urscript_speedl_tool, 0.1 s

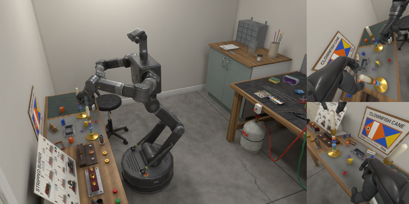R -465 960 1615, 22 94 -26, -76 0 -65, 37, tips 15 11 113, 15 83 114, 6 43 74, -10 40 66, -22 39 60. L -454 820 1353, 0 100 0, 87 0 -49, 34, tips 15 -23 124, 24 -72 125, 6 -72 125, -10 -42 58, -22 -41 52. Base. Camera 1943, -1 51 86, 100 1 0

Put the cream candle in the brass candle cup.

speedl(in_tool([-0.003, -0.002, -0.002, 0.00, 0.00, 0.00]), a=5) # right
rq_move(157) # right
set_thumb([0.000, 0.000, 0.000]) # right
set_index([0.000, 0.000, 0.000]) # right
set_middle([0.000, 0.000, 0.000]) # right
set_ring([0.000, 0.000, 0.000]) # right
set_little([0.000, 0.000, 0.000]) # right
speedl(in_tool([0.118, 0.095, -0.075, 0.00, 0.00, 0.00]), a=5) # left
rq_move(138) # left
set_thumb([0.000, 0.000, 0.000]) # left
set_index([0.000, 0.000, 0.000]) # left
set_middle([0.000, 0.000, 0.000]) # left
set_ring([0.000, 0.007, 0.020]) # left
set_little([0.000, 0.000, 0.000]) # left
set_base([0.000, 0.000, 0.00])
